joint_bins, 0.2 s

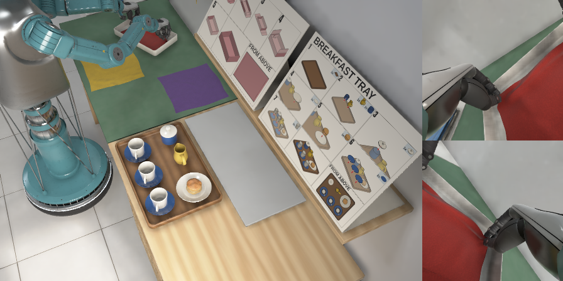R joints 50 6 -38 56 7 -44 29, 683 -103 35, 22 3 -97, 97 12 23, 0, tips 14 33 124, 21 44 123, 4 44 124. L joints 50 6 -46 62 -6 -57 55, 664 103 35, 22 2 -97, -97 -12 -22, 0, tips 16 -37 123, 20 -50 125, 4 -45 124. Torso joints 312. Base. Camera -395 -1561 1392, 44 46 -77, 72 -70 -1

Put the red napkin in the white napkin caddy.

131 127 128 122 133 127 125 0 128 128 128 128 128 128 128 128 128 130 127 129 123 133 127 124 0 128 128 128 128 128 128 128 128 128 128 128 128 128
